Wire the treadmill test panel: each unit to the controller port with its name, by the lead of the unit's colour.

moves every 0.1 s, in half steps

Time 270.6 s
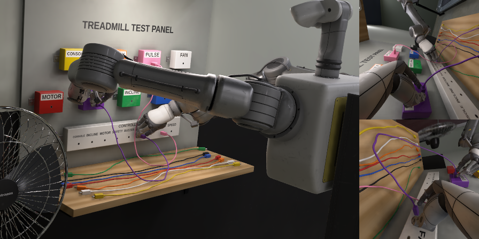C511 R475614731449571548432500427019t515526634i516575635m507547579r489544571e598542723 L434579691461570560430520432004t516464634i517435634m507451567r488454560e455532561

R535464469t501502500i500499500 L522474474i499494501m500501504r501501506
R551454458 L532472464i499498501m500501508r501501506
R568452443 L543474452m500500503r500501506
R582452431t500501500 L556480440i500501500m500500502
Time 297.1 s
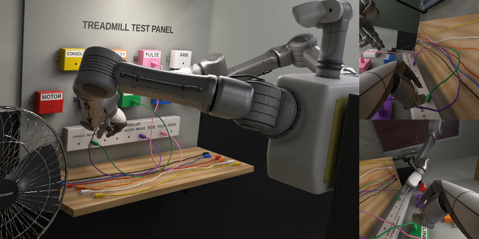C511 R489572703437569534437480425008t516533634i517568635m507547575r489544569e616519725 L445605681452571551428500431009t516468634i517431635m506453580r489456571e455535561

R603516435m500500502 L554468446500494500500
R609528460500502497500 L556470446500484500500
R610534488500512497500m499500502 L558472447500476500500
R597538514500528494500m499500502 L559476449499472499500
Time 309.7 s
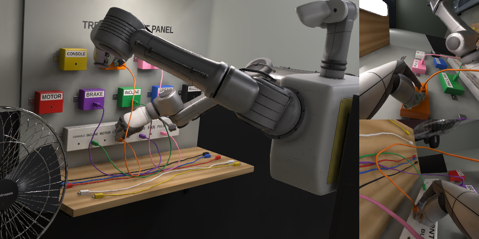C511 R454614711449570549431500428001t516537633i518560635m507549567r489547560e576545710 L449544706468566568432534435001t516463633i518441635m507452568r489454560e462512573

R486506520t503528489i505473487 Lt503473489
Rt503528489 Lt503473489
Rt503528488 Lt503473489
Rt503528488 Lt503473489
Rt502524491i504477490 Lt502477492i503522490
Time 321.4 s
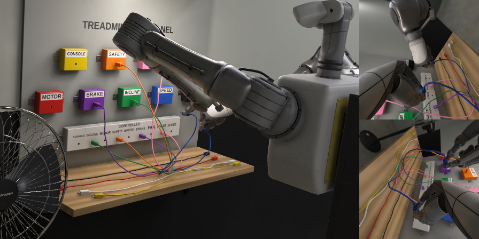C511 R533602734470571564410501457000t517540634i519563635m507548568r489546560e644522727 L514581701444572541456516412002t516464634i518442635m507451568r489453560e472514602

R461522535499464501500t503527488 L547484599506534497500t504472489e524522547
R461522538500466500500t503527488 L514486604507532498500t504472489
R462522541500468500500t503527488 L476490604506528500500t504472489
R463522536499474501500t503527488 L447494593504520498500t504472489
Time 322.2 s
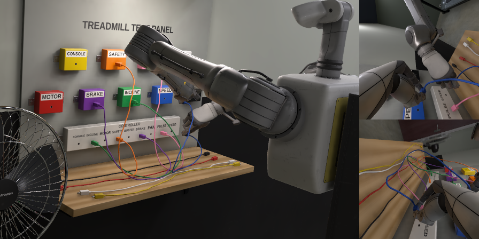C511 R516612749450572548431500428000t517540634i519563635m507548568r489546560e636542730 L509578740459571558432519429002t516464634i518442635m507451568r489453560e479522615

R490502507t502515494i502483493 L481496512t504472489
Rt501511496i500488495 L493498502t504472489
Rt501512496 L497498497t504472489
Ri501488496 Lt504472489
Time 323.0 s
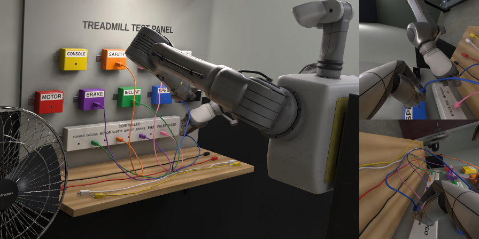C511 R514613751450572548431500428001t517539634i517563635m507548568r489546560e635543731 L507578742459570558433520429002t516464634i518442635m507451568r489453560e479523616

L497498494t504472489
R498496496 Lt504472489
R498496496 Lt504472489
Lt504472489
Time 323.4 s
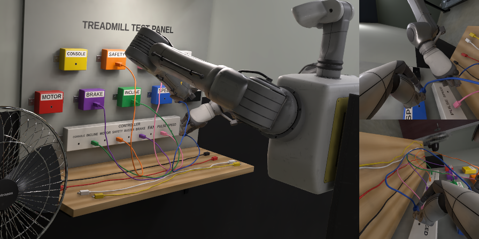C511 R514613751450572548431500428001t517539634i517563635m507548568r489546560e634543731 L506578742459570558433520429002t516464634i518442635m507451568r489453560e479523616

Lt504472489
Lt504472489
R499498499 L499498499t504472489
R493500507500498500500 L490500505500502500500t504472489
R485502516501496501500 L479502510t504472489
R479504522 L472504515501502501500t504472489
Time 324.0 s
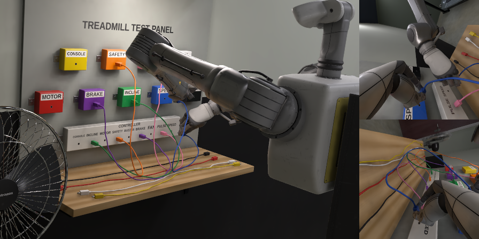C511 R513613752449572548431500427001t517539634i517563635m507548568r489546560e632544731 L505578743460570558432520429002t516464634i518442635m507451568r489453560e479524616

R478504523501498501500 L472504518501504501500t504472489
R478500520 L475500518t504472489
R484498517 L479496513t504472489
R486496512 L486496509t504472489
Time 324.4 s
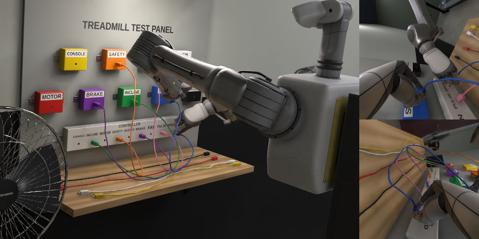C511 R508614758448571547433500426001t517539634i517563635m507548568r489546560e628547730 L499579748460570559431519431002t516464634i518442635m507451568r489453560e481526618

R490496507 L490496507t504472489
R490496505 L492498506t504472489
R492498506t501512496 L489498506t504472489
R492498506t501512496 L486502509t504472489
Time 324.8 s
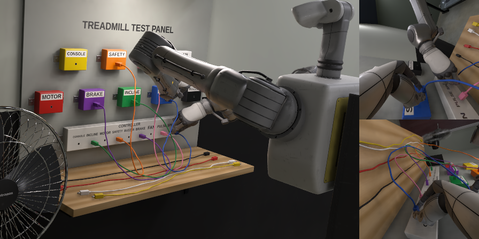C511 R506614760448571547433500426000t517539634i517563635m507548568r489546560e625548730 L497579750460570560430519431002t516464634i518442635m507451568r489453560e482526620

R490500507t501513496i502486495 L481504515t504472489
R486504512t501516495i503483494 L478508518t504471489i505528486
R483506515t502519493i504480492 L476508519t504471489
R479506519t502522492i504477490 L481508515t503471489
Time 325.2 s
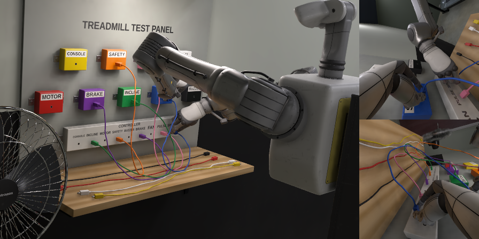C511 R505614760448571547433500426000t517540634i518563635m507548568r489546560e623549730 L495579752461570560430520431002t516465634i518442635m507451568r489453560e484527622

R477508522t503524490i504474488 L481508515t503471489
Rt503526489i502472486 Lt503471488
Rt503527488i501473487 Lt503471488
Rt503528488 L482508513501500501500t503471488
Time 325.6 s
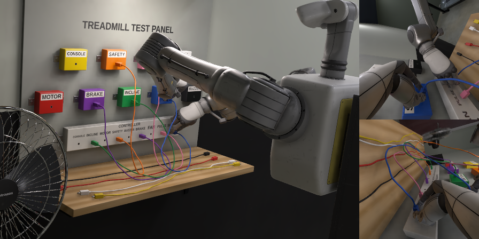C511 R504614762448571547433500426000t517539634i519562635m507548568r489546560e620550729 L495579752461570560430520431002t516465634i518443635m507451568r489453560e484528622

Rt503528488 Lt503470488
R485508513t503528488 Lt503470488
Rt502521492i501479491 Lt502477492i503521490
R490504507t501507498i500493498 L486504506t501492498i501507497
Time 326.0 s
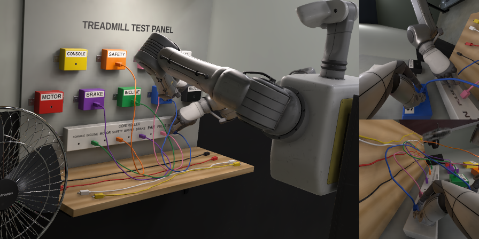C511 R504614762448571547433500426000t517539633i517562635m507548568r489546560e620550729 L495579752460570560430520431002t516466634i519443635m507451568r489453560e484528622

R496500502t500499500i502500500 L493502499t500501500i499500500
R499498499i502501500 L498500496i499500500
R503496494t500499500 L503496491t500501500i500500499
R504494493t500499500i501500500 L505490489t500501500
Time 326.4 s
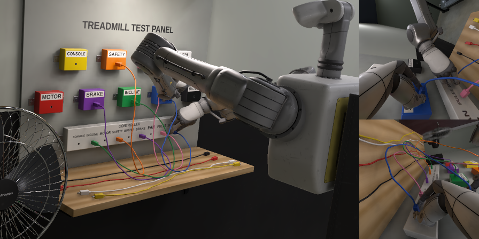C511 R504614762448571547432500426002t517539633i519565635m507548568r489546560e622549730 L495579752460570560431519431006t516467634i518440636m507451568r489453560e483527621

R507490490t499496500i500502500 L507488484t500503500i500499499
R512482484i500502500 L515480476t499504500i499494500m500501503r500501503
R519474477 L523472464t500502500i498491500m500501504r500501506
R532466467t500498500i499501500m500499504r500499504 L537466447t500499500m500501508r500501506
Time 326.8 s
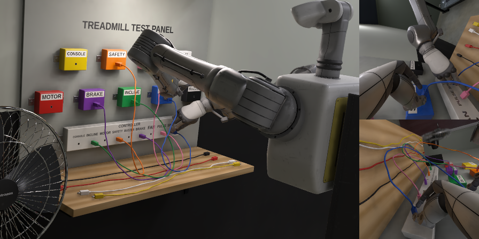C511 R506612759448571548432500426007t516535633i519567635m507548568r489546560e626546730 L497576748460569560430520431011t515471634i517434635m507452571r489454563e481524617

R543460458t500498501m500498507r500497507 L553470429t500498500i499497500m500500505r500501506e481464465
R557458446i498501500m500499509r500497507 L567480415t501498500m500499504r500502505e479468461
R565458437i499501500m500500503r500499506 L575492406m500500502e479476461
R567460432i499501500m500500502r500500504 L575504397m500500502r500501502
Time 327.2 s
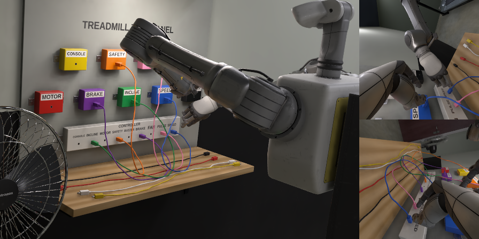C511 R518603749448571548432500427008t516533634i517568635m507547576r489543568e639536730 L511572732460569560430520431011t515468634i516431635m507452577r489457570e475517608

R570464429i499501500m500500502r500500503 L566510392499498499500m500500502
R573472431499502499500m500499503 L541518387497488500500m500500502
R573480437499506499500m500500502 L511524384494476500500e482486461
R565492449499520499500m500500502 L477528387494468500500m499501501e482488458
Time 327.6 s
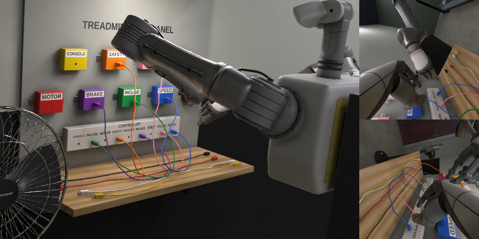C511 R533597735449571549430500428009t516533634i517569635m507546578r489543571e654526727 L520575709455570556436519425010t516468634i516431635m507452579r489457571e470515599

R555504459500532500500 L450530395493462499500m499501501e479494455
R547512470500540500500m499501502 L429534403493458499500e479498455
R543520480500542500500e490468493 L420534410492458500500m500500501e482500458
R541524489500542500500e484484499 L417532413493456502500e482504461
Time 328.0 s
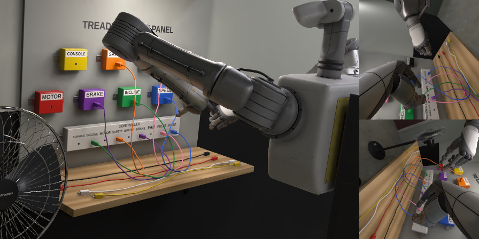C511 R544600730463571561414499449009t516533634i517569635m507547580r489543571e657518724 L506581688442572539460517410010t516468634i517431635m506453580r489457571e466515589

R538528495501540499500e489510506 L418532412493454502500e485506464
R534532499500540497500e489536512 L420532413492452500500e486506465
R530534503501542499500e481540515 L420532413490452502500e486508468
R526536508500542500500e466534515 L417532413490452502500e488510466
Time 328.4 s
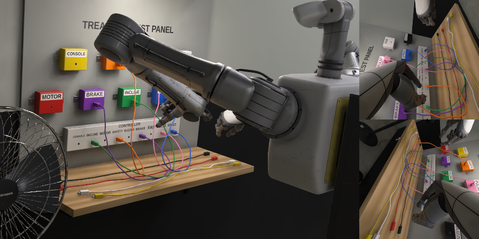C511 R552606730481571568404499473009t516533634i517569635m506547580r489543571e656523726 L491587671434573518487513402010t516468634i516431635m507453580r489457571e462516580

R521536509500542500500 L415534412493452502500e486510462
R519536512501542499500 L417534413493454502500e488512464
R516536515501542499500 L417534413492454500500e488514461
R512536519503542500500 L420540413492454500500e489520465
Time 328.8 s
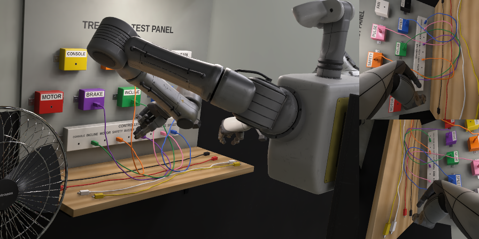C511 R557613733502571570400500503009t516533634i517569635m506547580r489543571e647529728 L474594652432573493519508402010t516468634i516431635m507453580r489457571e459518571

R506536525503542500500 L423548413493454502500e489526471
R497532533501542501500 L428562419493456502500
R488530539500540500500 L434574424493458502500
R479526543500540500500 L442590439493462502500e489556503
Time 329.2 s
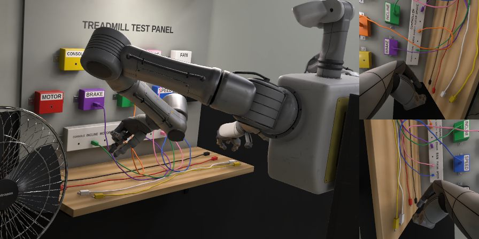C511 R559621739523571567406499533009t516533634i517569635m506547580r489543571e635535730 L459605634439573469549504413010t516468634i516431635m507453580r489457571e457526564

R469520545500542500500 L441596461493466502500e492554520
R462514546501542501500 L429580502496476502500e498548534
R453508549501538501500 L416556539499488501500e501534537
R444504557500524500500 L411530565500496500500e504522540
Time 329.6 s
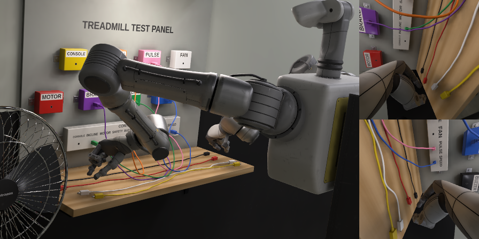C511 R553625749542571557420499560009t516533634i517569635m506547580r489543571e621539729 L445623629446571454566501425010t516468634i516431635m507453580r489457571e456535570

R438502560 L414514576e507516545
R441500557 L426504576e508516544
R449500551 L435500568e510518545
R457498542 L449498554e510514539
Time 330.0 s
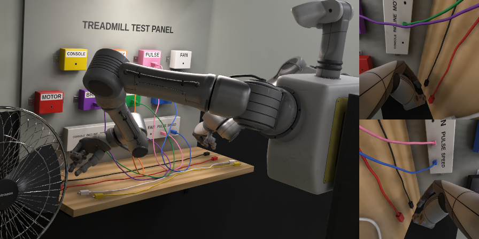C511 R540627762547571553425500566009t516533634i517569635m506547580r489543571e611541727 L426627646448570452567500426010t516468634i516431635m507453580r489457571e457538579

R465498531 L462496541
R479498516 L478498523
R490496507 L490496510
hold
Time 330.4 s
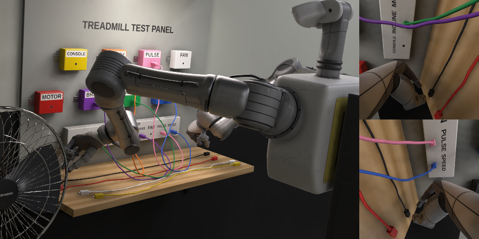C511 R535627767546571554424500565009t516533634i517569635m506547580r489543571e608543727 L420627652447571453567500426010t516468634i516431635m507453580r489457571e458539582

R501498499
hold
hold
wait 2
R503498500 L503498500
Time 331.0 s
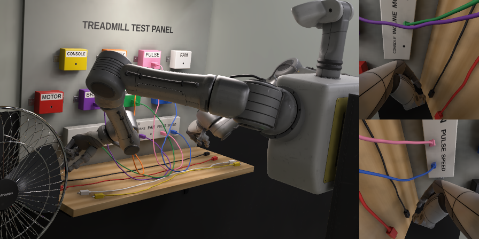C511 R535627767546571554424499565009t516533634i517569635m506547580r489543571e608543727 L420627652447571453567501425010t516468634i516431635m507453580r489457571e458539582

hold
hold
hold
R510508510 L494506492
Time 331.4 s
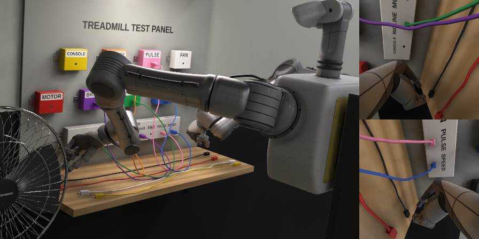C511 R535627767546571554424499565009t516533634i517569635m506547580r489543571e608543727 L420627652447571454566501425010t516468634i516431635m507453580r489457571e458540582

R516516518501502501500 L484516485
R519524524 L480524484
R516528521500502500500 L481528485500502500500
R513530515e493522499 L487530488
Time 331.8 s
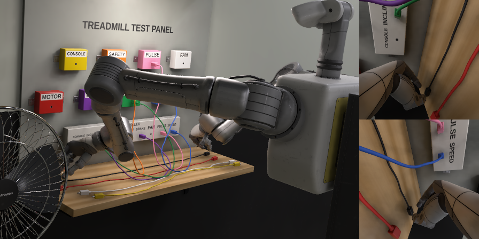C511 R539633772546571553425499566009t516533634i517569635m506547580r489543571e610546727 L416633649447571453566500425010t516468634i516431635m507453580r489457571e458543581

R509526508t500502500i500499500e489518497 L493526490
R506518503t501505500i500496500 L497520494t500497501i500503501
R506514500 L498512496
R504508498t501504500i501495500 L503506497t501496500i501505500
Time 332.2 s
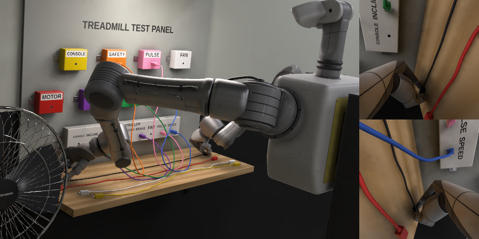C511 R540637773546571553425499566004t516537634i517566635m506547580r489543571e609549727 L415637648447571454566501425007t516466635i517433636m507453580r489457571e458546580

Rt501504500i501495500 L501500499t501494500i501507500
Rt501504500i500499500 Li501507500
R501498499t501509497i501490497m500500499r500500499 L501498499t500501500
R501494499t502519492i503480492m500500496r500500497 L503494497t501489496i502512495m500500498r500500499
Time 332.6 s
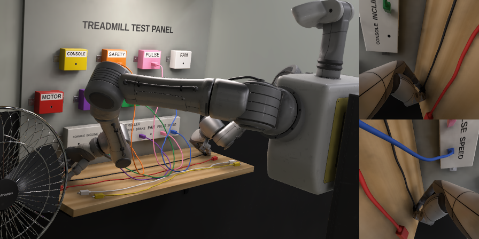C511 R540637773546571553425499566000t517539634i517564636m506547580r489543570e609549727 L415637649446571454566501425003t516464635i517438637m507453580r489457571e458546581

R501488496t502516493i503483493 L504488498t502480492i503520491m500500496r500500497
R503478489t501512496i502488495m500500497r500500497 L510478498t502484495i502512495
R505468483t501512496m500500497r500500497 L518468495t501486495m500500497r500500497e501478501
R508460477t501512496i502489496m500500497r500500497 L525460494t501486495m500500497r500500497e500472497
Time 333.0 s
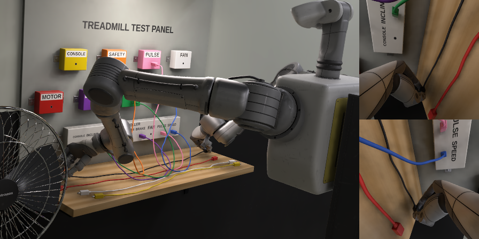C511 R540632771546571553425499566000t517539634i517563635m506548575r489543566e611547727 L417632648446571454566501425001t516462634i518438636m507453576r489457567e457543580

R508460474t501512496m500500497r500501497 L527460492t501486496i502513495m500500497r500500497e501476501
R505474483t501512496m500500497r500501497 L518474495t501487496m500500497r500499497
Rt501512496m500500497r500501497 Lt501487496m500500497r500499497
Rt501512496m500500497r500501497 Lt501486495m500500497r500499497
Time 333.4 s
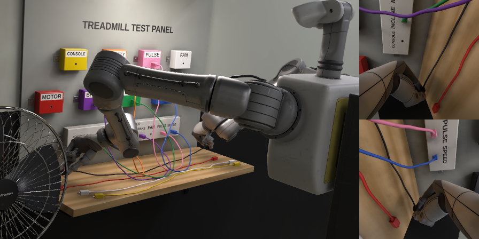C511 R541628768546571553425499566000t517539634i518563635m507548572r489545562e612543728 L420628647446571454566501425001t516463634i517439636m507453572r489456563e457539578

Rt501512496m500500497 Lt501486496m500500497r500499497
Rt501512496m500500497r500501499 Lt501486496m500500497
R504496496t501512496m500501498r500502499 L506494497t501487496m500499497r500499499
R511482488500492500500t501512496 L521482492500506500500t501487495r500498499
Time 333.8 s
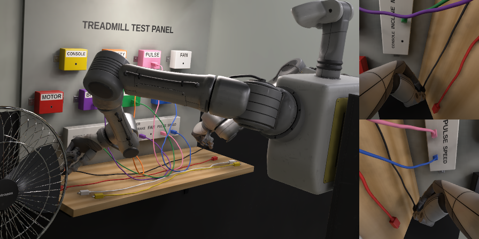C511 R541628767546571554425499566001t517539634i518563635m507548568r489547560e612543728 L421628647446571454566501425001t516462634i517438636m507452568r489454561e457539578

R518468481500484500500t501512496 L539468488500514500500t501487495
R529452472500474500500t501512496 L562448481500524500500t501487496
R536442465500466500500e571452506 L580436477500532500500t501485496i502514495
R540436464500462500500t502515495i502486495e582450503 L593428478500536500500t502482494i503517493
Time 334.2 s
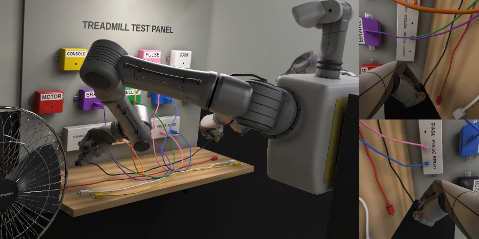C511 R546618762534571562413499549001t517539634i518563635m507549568r489547560e624535729 L434617644438571466550501413001t516462634i517439635m507451568r489453560e456532570

R540438464500460500500t502518494i502483494e589452499 L599428483499540499500t502479493i503520492
R540438466499458499500t502521492i503480492e595456493 L602434500499544499500t502476491i504523490
R539440468499458499500t503523491i504477490e597460487 L604444515499546499500t503474489i505525488
R535440469500458500500t503525489i505474488e594462482 L603456534499546499500t503471487i505528486
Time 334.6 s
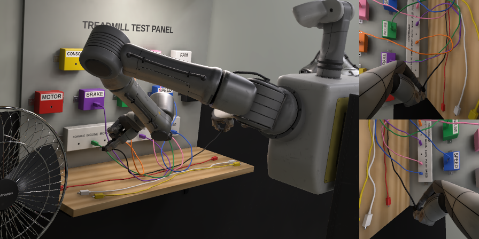C511 R553605755514570570402499520000t517540634i517563635m507549568r489547560e644525728 L455604646431571486520501402000t517461634i517439635m507451568r489453560e457523561

R533440471500456500500t503527488i505473487 L598468551499546499500t503472487i505528486e506480525
R532440472499456499500t503526488 L591480564499548499500t503472488e508486541
R530438474499458499500t503526489 L587488571500548497500t503473488e507492542
R526436475499458499500t503526489 L586492575500548497500t503473488e508498549
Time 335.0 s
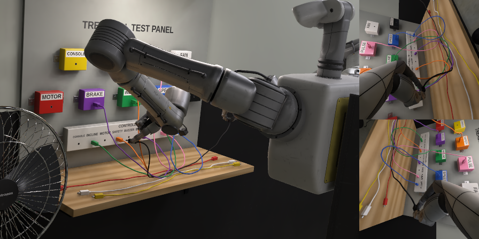C511 R558592749492570571401500489000t517540633i517563635m507549568r489547560e664518722 L474600661431571509486500401000t517461634i518439636m507451568r489453560e458520568

R518434481497456500500t503526489 L583492578500548497500t503472488e508500549
R499438499497456500500t503526488 L579492583500548497500t503472488i504529486e511504555
R479448519500458500500t502526488 L573498586500548497500t503472488e513506556
R459462538500458500500t502526489 L552508596501546499500t503472488e510514553
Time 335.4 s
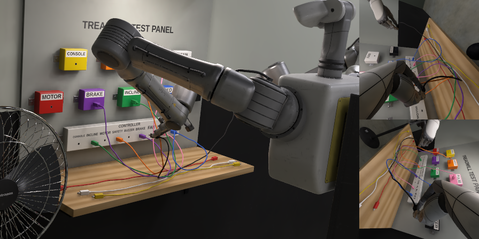C511 R556581750471571565409500459000t517540633i517563635m507549568r489547560e673512716 L490599679438572531454499411000t517461634i518438636m507451568r489453560e461519579

R450476549500458500500t502526489 L524520605501544499500t503472488
R445484555500458500500t502526489 L486532602500542497500t503472488
R445488558500460500500t502526489 L457538592500538497500t503472488
R446492554500468500500t502526489e414502526 L441540577503528497500t503472488
